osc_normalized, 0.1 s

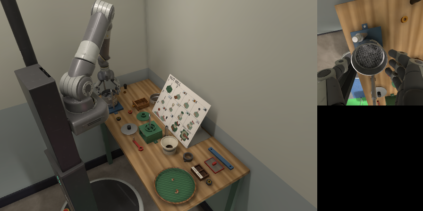R 392 367 928, 0 0 -100, 92 -40 0, 111, tips 0 -69 176, 30 59 178, 0 66 178, -30 59 178. Camera -253 -948 1863, 52 61 -60, 76 -65 -1

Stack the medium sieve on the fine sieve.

[0.089, -0.017, 0.067, -0.004, 0.003, 0.119, -0.71, 0.000, -0.008, 0.000, 0.000, 0.016, 0.000, 0.000, 0.007, 0.001, 0.000, 0.016, 0.000]
